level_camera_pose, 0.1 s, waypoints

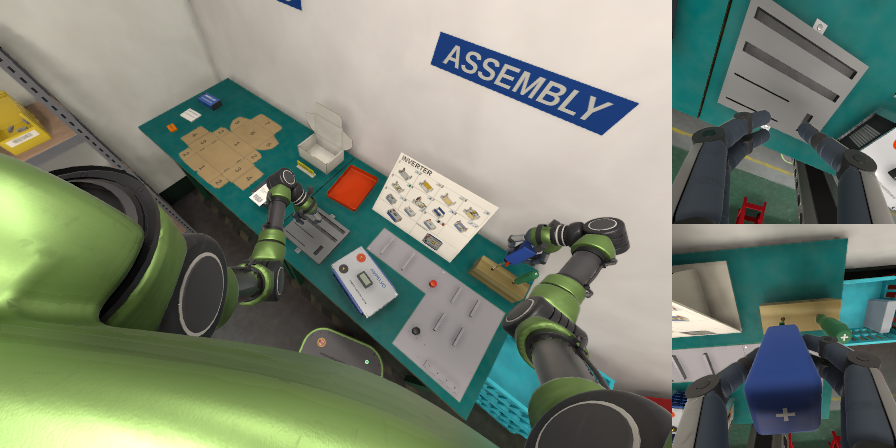R 623 781 318, 1 100 0, 77 -1 -64, 36, tips 0 -27 144, 12 26 146, -12 26 146. L -113 866 494, 0 100 -1, 95 -1 -31, 30, tips 0 24 146, 12 -23 146, -12 -23 146. Base. Camera 1015, 0 87 49, 100 0 0
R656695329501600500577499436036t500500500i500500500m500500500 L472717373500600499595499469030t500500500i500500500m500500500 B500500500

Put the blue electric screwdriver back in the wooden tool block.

R656695329501600500577500437021t500527490i500478493m500477492 Lt500500499
